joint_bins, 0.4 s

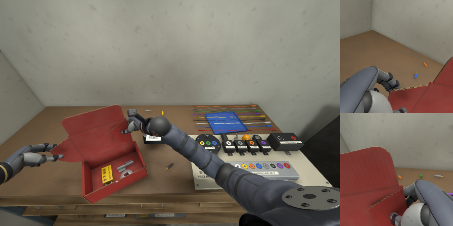R joints 31 17 -35 111 22 -65 76, 572 15 992, 18 74 -65, 98 -21 3, 1, tips 14 42 122, 23 57 124, 0 59 125, -10 43 56, -22 42 51. L joints 12 51 -6 120 52 -61 74, 538 253 1003, 26 -70 -66, -90 -42 8, 28, tips 15 -25 124, 23 -68 125, 6 -68 125, -10 -40 66, -22 -39 59. Torso joints 707. Base. Head -22 40. Camera 127 -31 1429, 71 -29 -64, -38 -93 0

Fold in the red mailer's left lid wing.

128 128 128 128 128 128 128 0 127 128 128 128 128 127 128 127 128 128 128 128 128 128 128 128 128 128 128 128 128 128 37 128 126 128 128 132 128 128 132 128 128 128 128 128 128 128 128 128 128 128 128 128
